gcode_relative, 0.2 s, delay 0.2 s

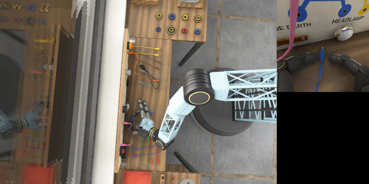R 824 157 10, 67 -40 -62, -41 -90 13, 24, tips 0 -25 157, 30 124 157, 0 23 160, -30 123 158. Base. Camera 793 118 1467, 0 -9 -100, -100 -3 1

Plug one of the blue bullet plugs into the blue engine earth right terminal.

G91 G1 X0.0 Y0.0 Z0.0 A0.0 B0.0 C0.0 S14.2
M100 (thumb) 0.0 1.3 -0.4
M100 (middle) 0.0 -2.0 0.0
